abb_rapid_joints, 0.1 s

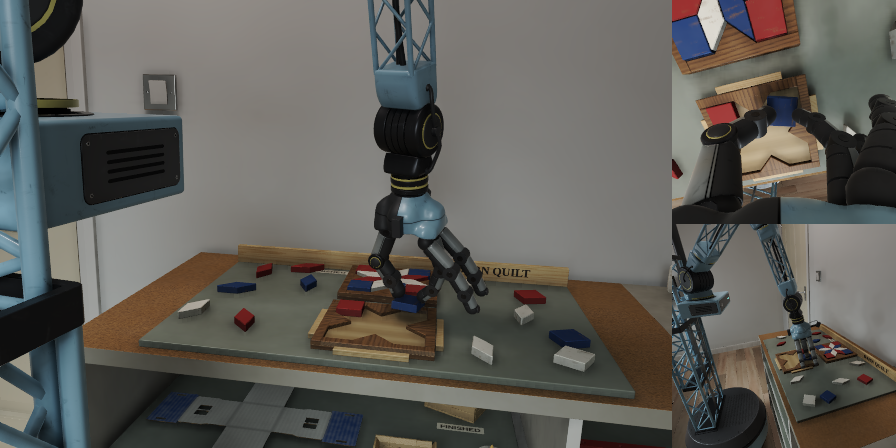R joints 37 48 7 118 -10 5 77, 591 -294 76, 19 -3 -98, -16 -99 0, 21, tips 0 -23 176, 30 113 166, 0 21 179, -30 113 166. Torso joints 635. Camera -352 -446 391, 93 29 -21, 30 -95 2
MoveAbsJ [36.9,47.5,7.2,117.7,-10.2,4.9,76.7], vmax, fine, tool0;
g_MoveTo 20.8;
Set_thumb [0.0,-22.9,175.9];
Set_index [30.3,112.7,165.7];
Set_middle [0.0,21.2,178.6];
Set_ring [-30.3,112.7,165.7];
Set_torso [634.7];

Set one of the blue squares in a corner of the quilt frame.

MoveAbsJ [37.0,48.0,7.1,117.5,-10.3,4.7,76.5], vmax, fine, tool0;
g_MoveTo 5.5;
Set_thumb [0.0,-19.5,174.7];
Set_index [30.3,112.8,165.7];
Set_middle [0.0,16.2,177.0];
Set_ring [-30.3,112.8,165.6];
